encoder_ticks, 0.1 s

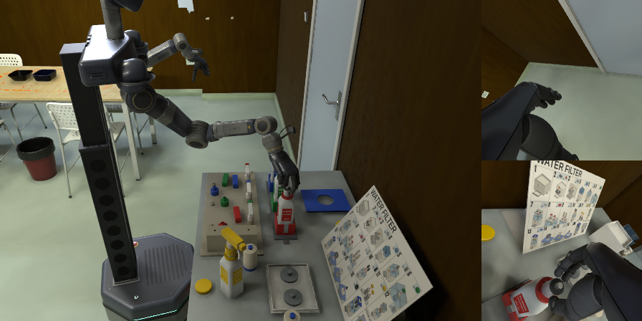R joints -13 47 50 76 -56 -74 32, 554 -436 203, 1 -2 -100, 33 -94 2, 29, tips 14 25 124, 24 69 125, 7 69 125, -10 41 59, -22 40 53. L joints 94 65 -69 107 46 -86 37, 412 500 313, 0 0 -100, -79 -62 0, 96, tips 15 12 123, 21 -106 124, 4 -106 125, -13 -107 122, -28 -104 102. Torso joints 667. Base. Camera 104 -1419 986, 23 82 -53, 96 -27 0
1899,2587,2621,2910,1406,1205,2417,29,14,25,124,24,69,125,7,69,125,-10,41,59,-22,40,53,3113,2791,1258,3261,2574,1066,2474,96,15,12,123,21,-106,124,4,-106,125,-13,-107,122,-28,-104,102,667,0,0,2048

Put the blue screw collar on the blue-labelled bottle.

1901,2601,2613,2929,1410,1186,2384,40,15,19,125,24,74,125,7,75,125,-10,40,64,-22,40,57,3114,2791,1258,3261,2574,1066,2474,96,15,12,123,21,-106,124,4,-106,125,-13,-107,122,-28,-104,102,667,0,0,2048
